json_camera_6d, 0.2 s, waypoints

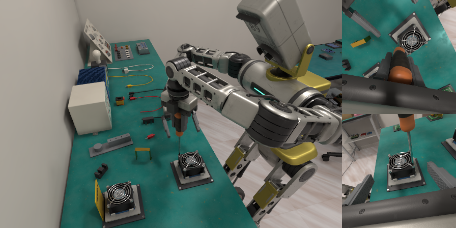R 49 69 863, 24 83 -50, -97 18 -18, 110. L 28 39 749, 3 81 59, 79 34 -51, 29. Base. Camera 694, -3 -80 -59
{"right": {"position": [0.049, 0.069, 0.863], "rotation": [0.059, -0.531, -0.845, -0.968, 0.176, -0.179], "gripper": 0.110}, "left": {"position": [0.028, 0.039, 0.749], "rotation": [0.615, -0.481, 0.625, 0.788, 0.342, -0.512], "gripper": 0.029}, "base": [0.000, 0.000, 0.000]}

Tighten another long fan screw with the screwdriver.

{"right": {"position": [0.049, 0.069, 0.863], "rotation": [0.059, -0.531, -0.845, -0.968, 0.176, -0.179], "gripper": 0.110}, "left": {"position": [0.027, 0.040, 0.751], "rotation": [0.917, -0.257, 0.306, 0.399, 0.531, -0.747], "gripper": 0.000}, "base": [0.000, 0.000, 0.000]}
